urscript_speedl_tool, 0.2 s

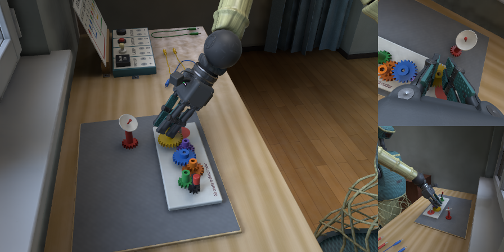R -56 538 706, -57 79 -21, -34 0 94, 17. Camera 619, 0 61 80, 100 0 0

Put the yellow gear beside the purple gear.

speedl(in_tool([-0.015, 0.000, 0.019, 0.00, 0.00, 0.00]), a=5)
rq_move(232)
